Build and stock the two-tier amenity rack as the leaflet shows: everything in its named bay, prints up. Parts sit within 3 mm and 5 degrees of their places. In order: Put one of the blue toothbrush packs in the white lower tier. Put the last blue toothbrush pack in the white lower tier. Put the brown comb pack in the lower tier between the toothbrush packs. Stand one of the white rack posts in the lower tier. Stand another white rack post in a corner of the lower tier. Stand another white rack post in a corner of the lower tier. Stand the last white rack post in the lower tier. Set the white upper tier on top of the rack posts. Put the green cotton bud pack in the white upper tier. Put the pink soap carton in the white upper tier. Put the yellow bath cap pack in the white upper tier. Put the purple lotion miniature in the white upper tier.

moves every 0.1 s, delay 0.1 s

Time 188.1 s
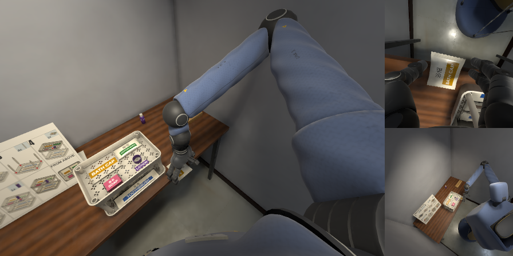C547 R489669336500600499436499423099t500438677i515560678m485560678e569533389 E485547

R501502495500518500500
R500504498500510500500
R499507499500504500500
R499508499500501500500
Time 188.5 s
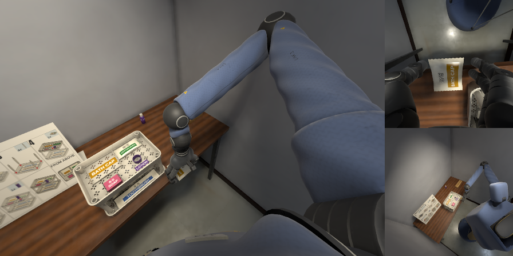C547 R489671335500600500420499440099t500438677i515560678m485560678e568535389 E485547

R499507499
R500507499
R500506498t500505500i500495500m500495500
Rm500494501
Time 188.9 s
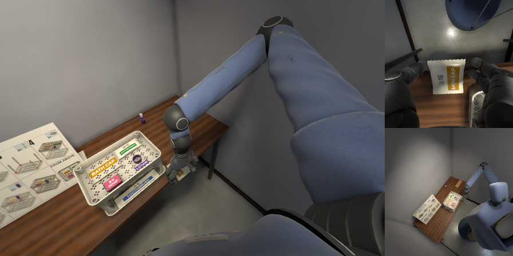C547 R489674335499600499420499440099t500438677i515560678m485560677e568538390 E485547

R500504499i500495500m500493501
Rt500502500i500495500
Rt500502500i500495500m500493501
Ri500495500
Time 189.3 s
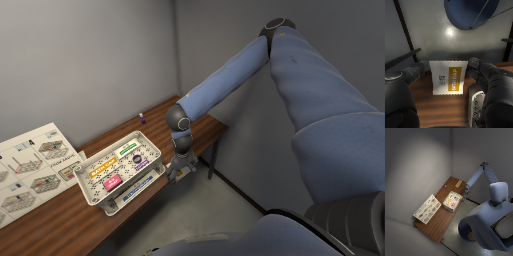C547 R489674336497600499420497440091t500443677i515554678m485559677e571539390 E485547

Rt500497500i500495500
Ri500501500
Ri500501500m500498501
Rt500505500i500499500m500496501
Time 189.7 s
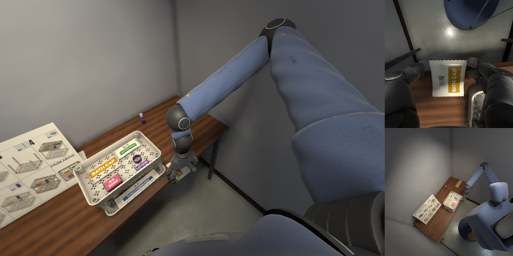C547 R489674336497600498420497440092t500441677i515551678m485559677e571539390 E485547

Rm500495501
hold
Ri500497500
Rt500502500i500497500m500494501
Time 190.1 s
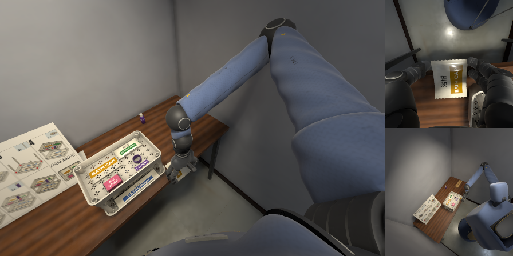C547 R489674336497600498420497440087t500446677i515550678m485559677e571539390 E485547

Rt500502500m500493501
Rt500502500
Rt500502500i500498500
Rt500502500i500498500m500492501
